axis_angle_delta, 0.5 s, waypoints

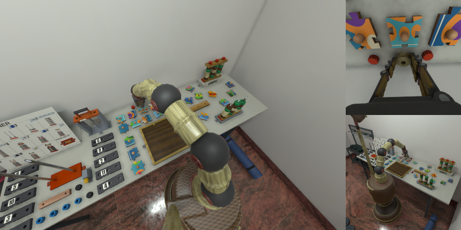R 750 361 29, 40 13 -91, -31 95 0, 43. Base. Head -9 56. Camera 49 184 826, 55 -9 -83, -16 -99 0

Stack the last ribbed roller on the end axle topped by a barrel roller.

position: 0.0 -0.2 2.1; gripper: 3.4
